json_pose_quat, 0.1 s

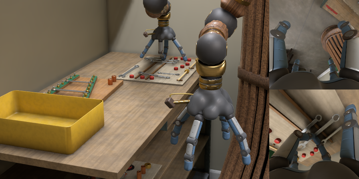R -74 -840 33, 0 0 -100, -73 -68 0, 0, tips 0 -9 173, 128 0 172, 0 8 173, -123 0 174. L 477 329 104, 0 0 -100, 44 -90 0, 195, tips 0 110 179, 110 0 179, 0 -110 179, -110 0 179. Base. Camera 1157 1236 653, -43 -85 -32, -89 46 -2
{"right": {"position": [-0.074, -0.840, 0.033], "rotation": [0.001, -0.916, 0.400, 0.000], "gripper": 0.000, "thumb": [0.000, -0.009, 0.173], "index": [0.128, 0.000, 0.172], "middle": [0.000, 0.008, 0.173], "ring": [-0.123, 0.000, 0.174]}, "left": {"position": [0.477, 0.329, 0.104], "rotation": [0.001, 0.974, 0.227, -0.003], "gripper": 0.195, "thumb": [0.000, 0.110, 0.179], "index": [0.110, 0.000, 0.179], "middle": [0.000, -0.110, 0.179], "ring": [-0.110, 0.000, 0.179]}, "base": [0.000, 0.000, 0.000]}

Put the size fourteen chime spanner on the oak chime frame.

{"right": {"position": [-0.073, -0.839, 0.040], "rotation": [0.001, -0.916, 0.400, 0.001], "thumb": [0.000, -0.002, 0.169], "index": [0.130, 0.000, 0.169], "middle": [0.000, -0.007, 0.163], "ring": [-0.121, 0.000, 0.175]}, "left": {"position": [0.477, 0.328, 0.105]}}
